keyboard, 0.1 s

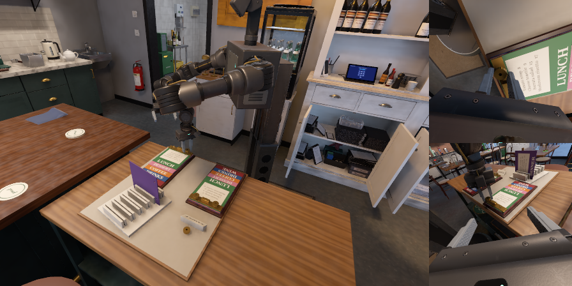R -259 542 1127, 35 36 -86, -92 -4 -39, 110. L -112 631 948, 0 100 1, -85 0 -52, 30. Base. Camera 1546, 3 52 85, 100 -6 0

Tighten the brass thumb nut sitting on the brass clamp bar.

L> a1 q11
